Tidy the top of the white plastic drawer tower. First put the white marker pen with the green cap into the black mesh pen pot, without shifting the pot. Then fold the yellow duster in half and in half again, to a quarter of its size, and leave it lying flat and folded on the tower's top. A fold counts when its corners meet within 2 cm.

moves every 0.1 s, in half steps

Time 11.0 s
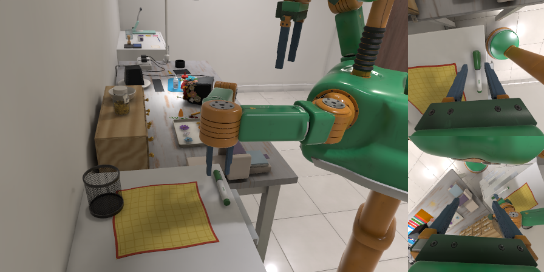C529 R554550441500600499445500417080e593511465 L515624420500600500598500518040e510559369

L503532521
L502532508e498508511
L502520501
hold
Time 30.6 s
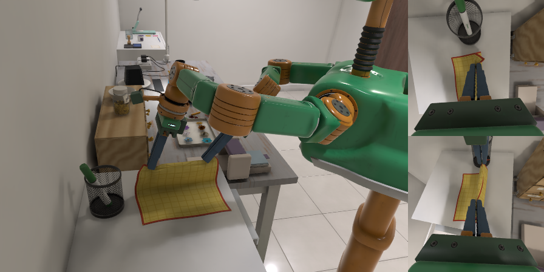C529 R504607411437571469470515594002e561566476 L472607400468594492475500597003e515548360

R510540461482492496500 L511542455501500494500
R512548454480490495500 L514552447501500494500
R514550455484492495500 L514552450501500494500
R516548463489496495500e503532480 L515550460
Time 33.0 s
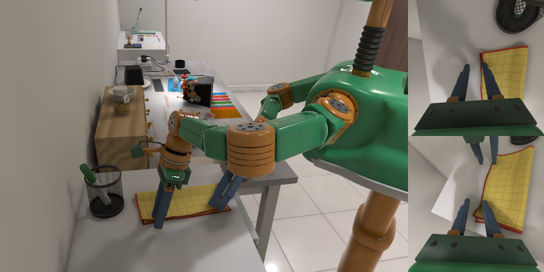C529 R511626388449563441457541581030e564583469 L479627375476595479472514595030e521558347

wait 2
L502498504
R503498502 L504498505
L504498505
R503500502
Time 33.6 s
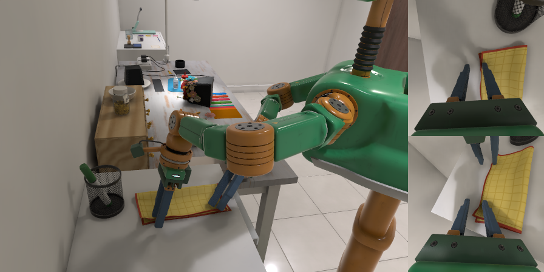C529 R511626388449563441457541581030e564583469 L479627376476595479472514595030e521558348

hold
hold
R511470502 L503468499498504499500
R516442508502500501504 L506438501499510497500
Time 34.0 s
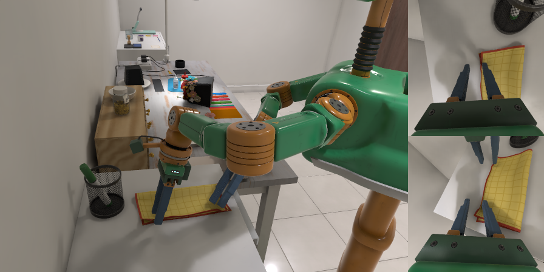C529 R511624389449563441457541581030e564582470 L479625376477595479473514595030e521558347

R521436530507502500500e490454527 L515434510500520496500
R523442554511502497507 L524448515499530494500
R521458579515504498500 L532470520497534493500
R519476599521506497507 L536488522495538492503
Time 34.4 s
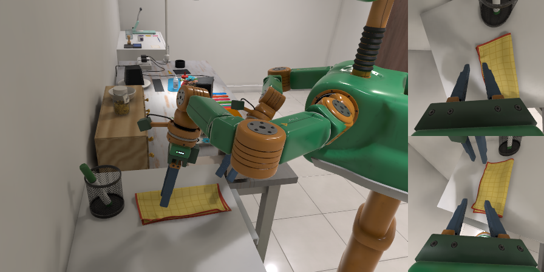C529 R516611401448568448460534585048e563573479 L484614379476596484495516599032e523556345

R518484608525508497500 L536498525496538491500
R520484609525508497506 L539502524496538491500
R518484608525506497500e531452552 L539504524498538492500
R517484609524506496507e536454553 L537504523498538492500
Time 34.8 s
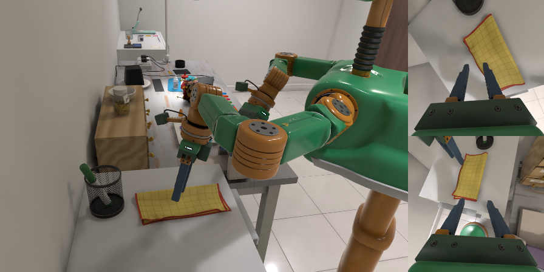C529 R519608421448576461464521591054e569564491 L490614384477597487521518596033e524557345

R517484609524508496500e543460548 L537502523499538490500
R519484610525508497507e547464546 L540502523499538490503
R519482610525508497500 L538502522498538492500
R519482610525508497507 L537502523498538492500
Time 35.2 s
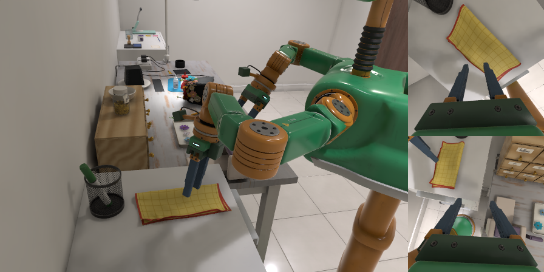C529 R522604444448582477469507595068e580556501 L498615388480598492548517586036e524557345

R520482609525508497500 L537504523498538492500
R518480608525508497505 L539504524498538492500
R515482597521508497500 L539502524498538492500
R512486578518506497500 L540502523498536492500
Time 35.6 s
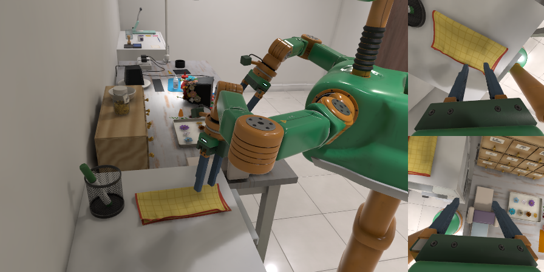C529 R526600466449586493474492596080e590553507 L505615394484599495571515569036e522556346

R509492546 L538504522498536492500e492484514
R506498518506502499500 L538508522499538490503e490486515
L538514519499538490500
L537522516498538492500
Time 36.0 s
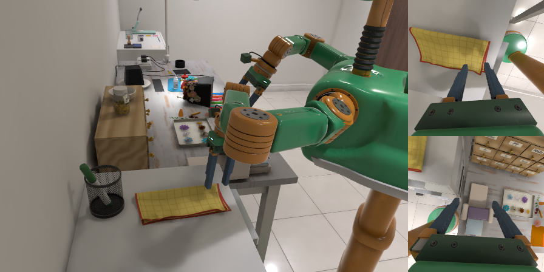C529 R527599472450587498475488596080e593552508 L514618398490599497590511543039e520554349

L534528514498534492500
L527530510500526493500
L517518506500514496500
hold
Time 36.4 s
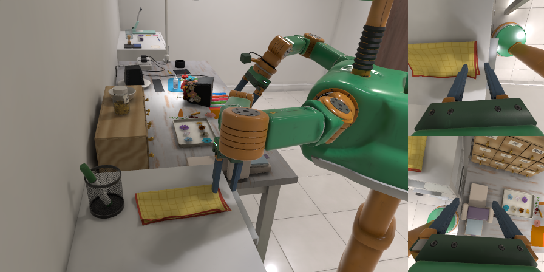C529 R527599472450587498475488596080e593552508 L518623400493600498596507528039e518554352

L503500499
hold
L501502498
L500514500
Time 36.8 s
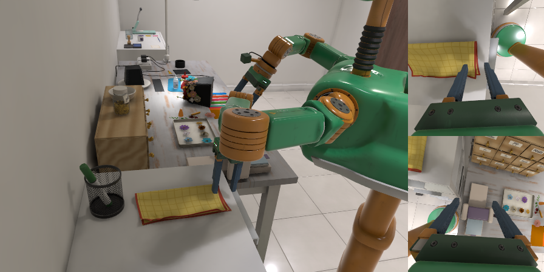C529 R527599472450587498475488596080e593552508 L518623400493600498596507528039e518554352

L500526500
L500526500
L503522499
L503520499
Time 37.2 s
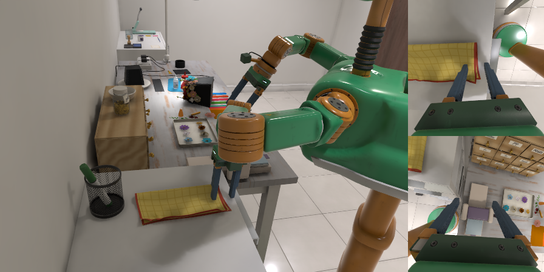C529 R527599472450587498475488596080e593552508 L518629400493600498596507528039e518556352

L503518499500502500488
L498510499
R502500501 L490506496501500503480
L483506494
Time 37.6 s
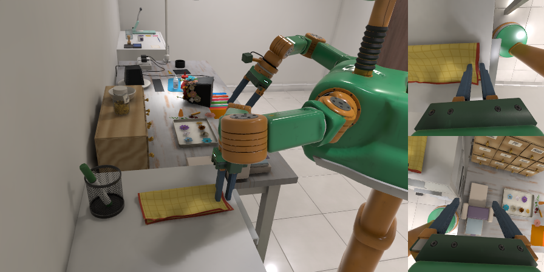C529 R528599472450586498475488596080e593552508 L518630400493600499596507528017e518557352

L481506493499500502492
L484506495
L487506494500498500495
L490506494
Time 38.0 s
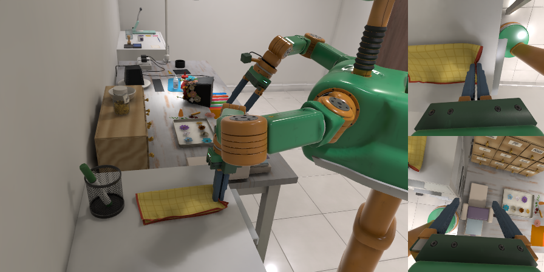C529 R527599472450587498475488596080e593552508 L515630399493600498596507528004e518557351

L493506496500500500500
L495506497
hold
hold
hold
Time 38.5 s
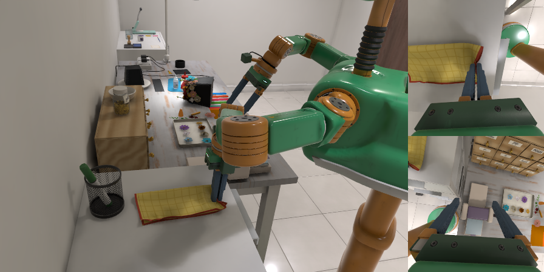C529 R527599472450587498475488596080e593552508 L514630399493600498596507528004e518557351

L501480498499500497500
L501452498501500494500
L506432499503500492500
L508424498503500492500
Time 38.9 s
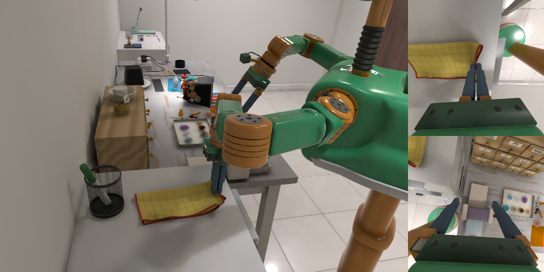C529 R527599472450587498475488596080e593552508 L513621399496600499596504528003e520556349

L492430495501500494500
L469440490500500496500
L447458486
L440474484
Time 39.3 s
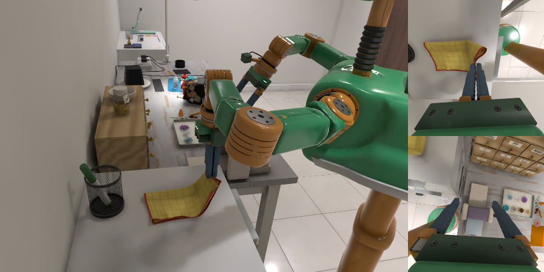C529 R527599472450587498475488596080e593552508 L507609397500600501596500528003e521553348

L461488487
hold
hold
L504498500
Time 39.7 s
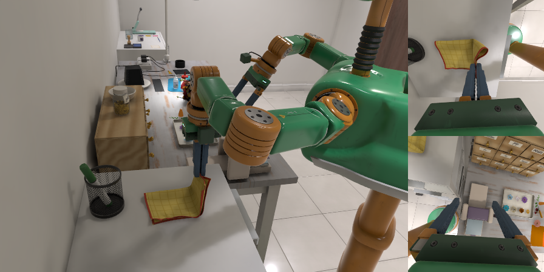C529 R527599472450587498475488596080e593552508 L502608395499600500596501528003e521553348

hold
hold
hold
L471508494e497494505
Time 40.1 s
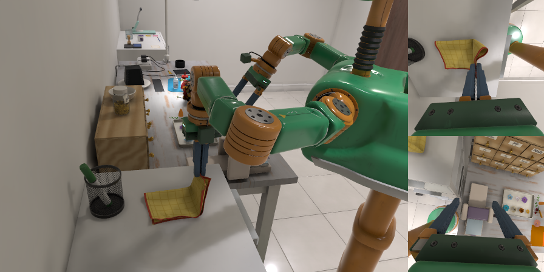C529 R527599472450587498475488596080e593552508 L502608395499600500596501528003e521553348

L439518488e492494514
L425524484
L422526485
L431534486
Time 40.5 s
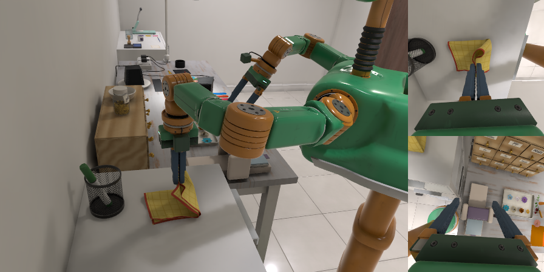C529 R527599472450587498475488596080e593552508 L487612392501600500596499528003e519553352

L445542487
L458546488
L467544489
L474538493
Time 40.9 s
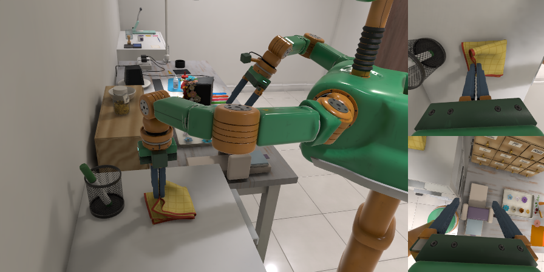C529 R527599472450587498475488596080e593552508 L477622390500600500596500528003e516555356

L480532495
L489518498
L498506499500500500511
hold
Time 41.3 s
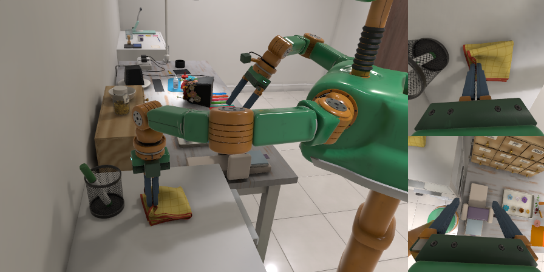C529 R527599472450587498475488596080e593552508 L474626389500600500596500528004e514556358

hold
hold
L500498500501500503516
L486498496499500509500
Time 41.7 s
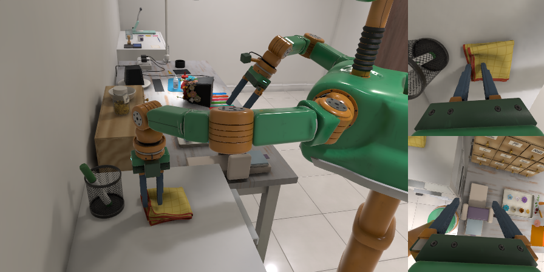C529 R527599472450587498475488596080e593552508 L474626389499600500596501528030e514556358

L472496492495500516500
L470498491495500516500
L478500493496500514500
L483502494497500512500
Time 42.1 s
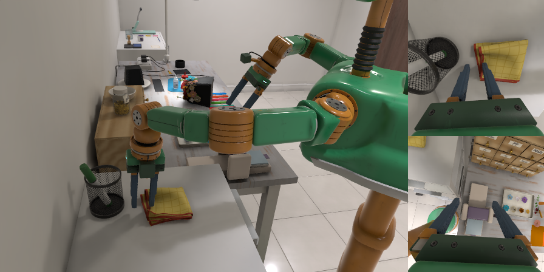C529 R527599472450587498475488596080e593552508 L468626387489599497595511528030e514556358

L486502496496500510500
hold
L500494500
L503472499
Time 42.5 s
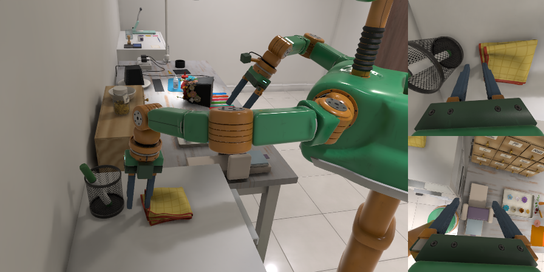C529 R527599472450587498475488596080e593552508 L466626386486599496595515528030e514556359

L507452504
L522452521503500492500
L536464541505500484500
L544490554504500482500e490484531
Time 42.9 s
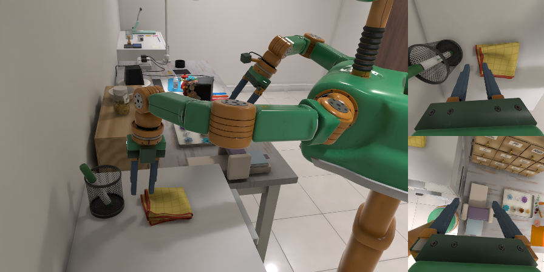C529 R527599472450587498475488596080e593552508 L468618389489599497595511528030e514553360

L546514552504500482500e488496530
L531530533505500489500
L515542514503500495500
L504546500
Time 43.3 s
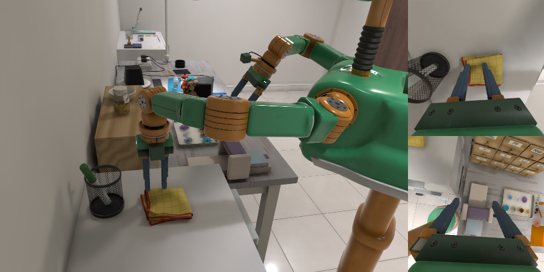C529 R527599472450587498475488596080e593552508 L475622398499600500596501528030e512554364

L504542498
L503526499
hold
hold
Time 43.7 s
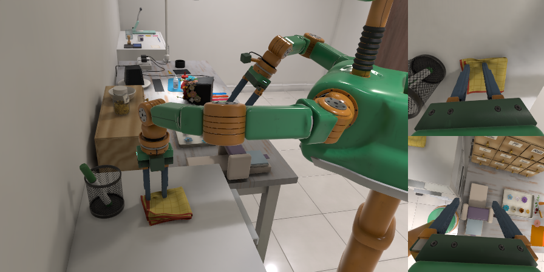C529 R527599472450587498475487596080e593552508 L475629398499600500596501528030e512556364

hold
hold
L503472499
L507444497500500500515
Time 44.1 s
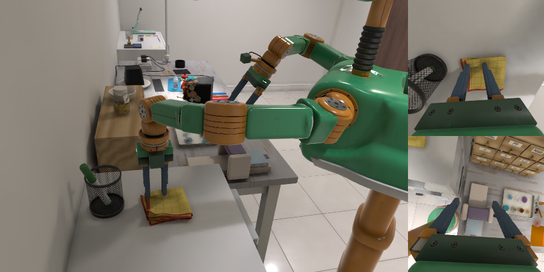C529 R527599472450587498475488596080e593552508 L475627398499600500596501528030e512556364

L514428485
L525426471500500500523
L533426459
L535428451498500499515
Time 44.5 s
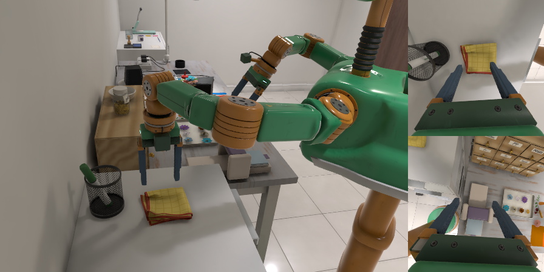C529 R527599472450587498475488596080e593552508 L480610391498600501596501528076e516552356

L533438455
L528450463
L518472478
L510490492
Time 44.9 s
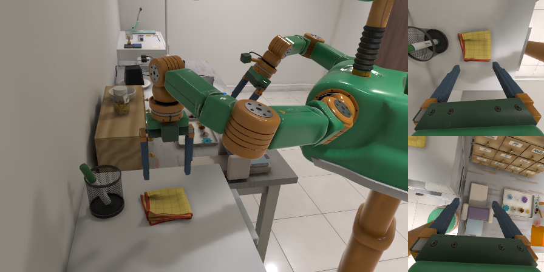C529 R527599472450587498475488596080e593552508 L484601385499600501596501528080e520551350

hold
hold
L489524498500500500487
L477548500500500500471
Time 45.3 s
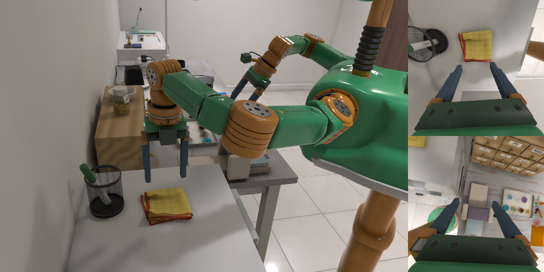C529 R527599472450587498475488596080e593552508 L482605385500600500596500528057e520552350

L468562499
L465568499500500500487e482506524
L468564499
L472554499
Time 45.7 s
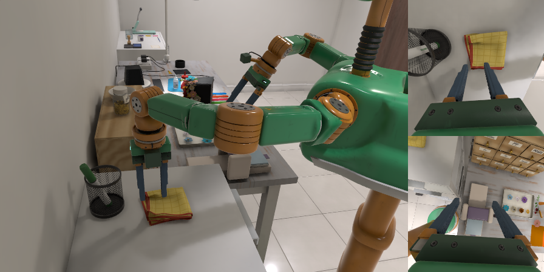C529 R527599472450587498475488596080e593552508 L476617385501600500596499528038e517553355

L484532499
hold
hold
hold
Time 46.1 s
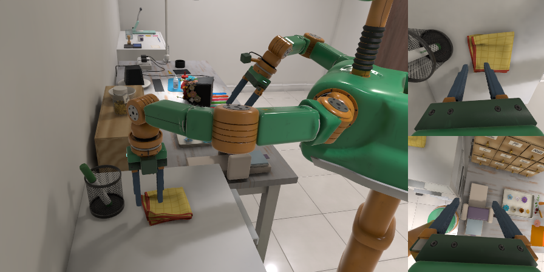C529 R527599472450587498475488596080e593552508 L473621384500600500596500528038e516555356

L495512504500500504500
L489524507497500508500
L491526504
L499522502
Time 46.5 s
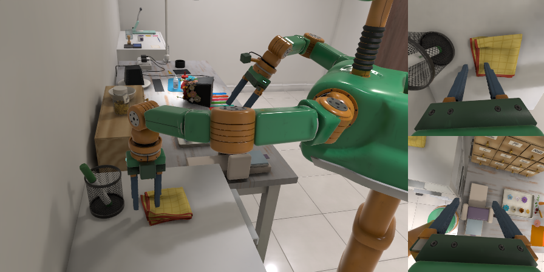C529 R527599472450587498475488596080e593552508 L471626385497600499596503528038e515556358

L502518501
L504516500501500503489
L508510503
L512504503500500500484
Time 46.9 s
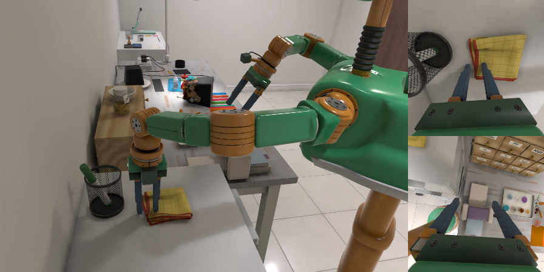C529 R527599472450587498475488596080e593552508 L472629385496600499596504528027e515557357

L514498504
L516498505500500500492
L517498503
L515498502500500500495
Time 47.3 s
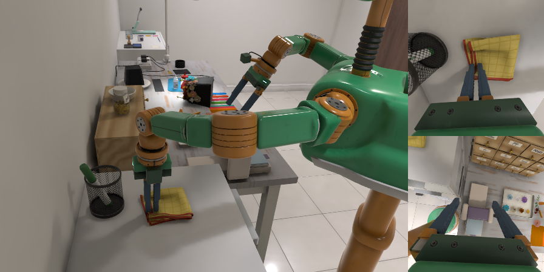C529 R527599472450587498475488596080e593552508 L474629386496600499596504528002e516557356

L511496502
L509500501
hold
hold
hold
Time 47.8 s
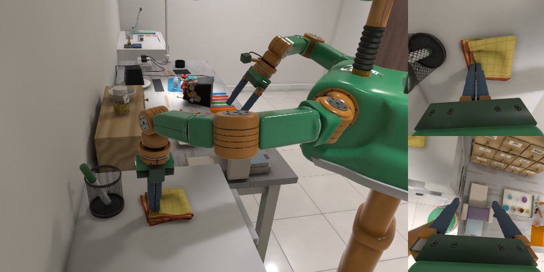C529 R527599472450587498475488596080e593552508 L475628387496600499596504528002e516557355

L506490499501500498500
L507480497502500497500
L508474495500500496500
L508474495500500496500
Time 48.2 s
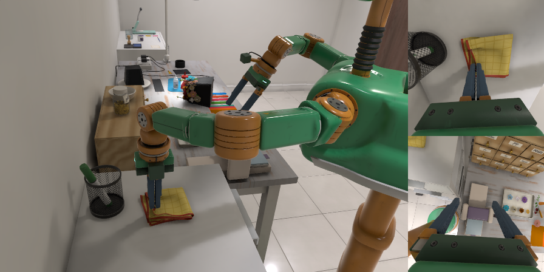C529 R527599472450587498475488596080e593552508 L476626386498600500596502528002e517556354

L507482500
hold
hold
hold
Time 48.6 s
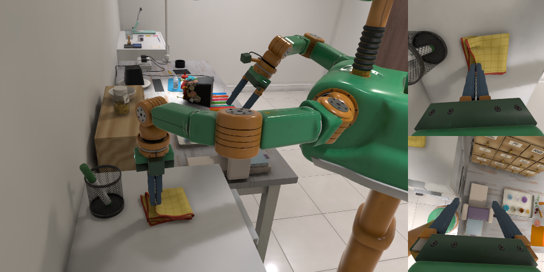C529 R527599472450587498475488596080e593552508 L477623386499600500596501528002e517555354

L502508497
L501516494
L501520494
L502518497500500500514
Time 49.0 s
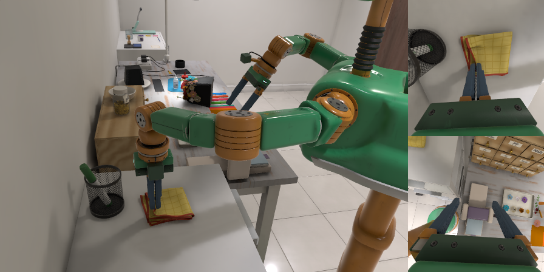C529 R527599472450587498475488596080e593552508 L476626385499600500596501528002e517556354

L501512498
L503504499
hold
L504494500
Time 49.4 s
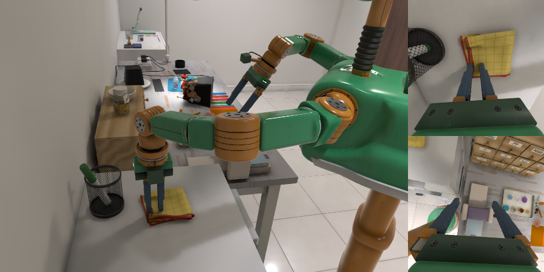C529 R527599472450587498475488596080e593552508 L476627384500600500596500528016e517557354

L504472500
L502452501500498500503
L502454501500488500500
L501470498500476500503
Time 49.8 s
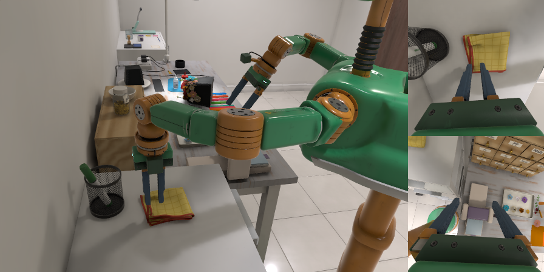C529 R527599472450587498475488596080e593552508 L476620385499600500595500531019e517555354

L500484496500468500500
L499492497500466500500
L499496497500464500500
L499498497500462500503
